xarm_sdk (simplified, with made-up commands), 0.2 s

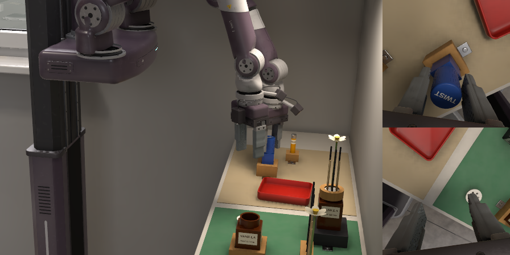R 471 -253 1018, 6 -1 -100, 68 -73 5, 60. L 510 -6 941, 0 0 -100, -68 -73 0, 45. Base. Camera 571 -1777 1596, -15 93 -33, 99 17 2
right.set_servo_cartesian([470.6, -253.4, 1018.1, 177.4, -1.9, 42.9])
right.set_gripper_position(543)
left.set_servo_cartesian([509.8, -5.9, 940.8, -180.0, 0.1, -43.2])
left.set_gripper_position(408)
base.move(0.0, 0.0, 0.0)

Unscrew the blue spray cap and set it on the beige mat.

left.set_servo_cartesian([509.9, -6.4, 940.8, -180.0, 0.2, -67.7])
base.move(0.2, -0.2, 0.0)
